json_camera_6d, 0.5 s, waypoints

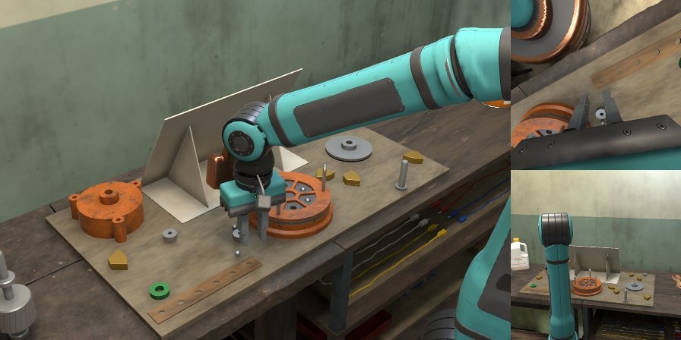R -5 122 1240, 0 84 55, -90 24 -36, 25. Camera 841, 0 -84 -54
{"arm": {"position": [-0.005, 0.122, 1.240], "rotation": [0.434, 0.492, -0.755, -0.901, 0.236, -0.365], "gripper": 0.025}}

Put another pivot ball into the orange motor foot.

{"arm": {"position": [-0.035, 0.125, 1.247], "rotation": [0.512, 0.469, -0.720, -0.859, 0.274, -0.432], "gripper": 0.025}}
